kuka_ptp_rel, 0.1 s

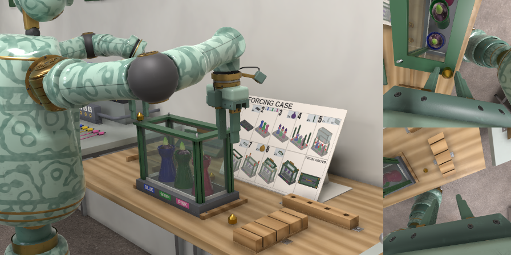R joints 119 75 -104 112 -121 116 -4, 414 -387 290, 0 -1 -100, 4 -100 1, 42. L joints 104 36 -93 120 130 -107 39, 390 116 259, 0 0 -100, -98 -19 0, 36. Torso joints 340. Base. Camera -182 -1353 600, 45 86 -24, 88 -47 -5

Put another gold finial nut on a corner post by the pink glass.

R: PTP_REL {A1 -3.52, A2 -2.42, A3 0.71, A4 -0.60, A5 0.13, A6 -3.25, A7 9.24}
R: GRIP(42.4)
L: PTP_REL {A1 1.68, A2 0.96, A3 0.29, A4 -0.02, A5 2.22, A6 -0.85, A7 -0.51}
